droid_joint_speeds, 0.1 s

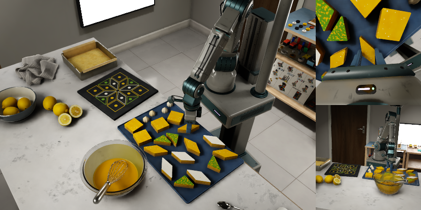R joints -58 20 -30 126 16 38 53, 393 203 29, 0 0 -100, -60 -80 0, 37. Torso joints 509. Base. Camera 975 954 1004, -36 -65 -67, -87 49 1

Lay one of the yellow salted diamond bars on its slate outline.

[-0.09, -0.14, -0.08, -0.05, -0.13, 0.17, 0.12, 0.69, 0.001, 0.000, 0.000, 0.00]
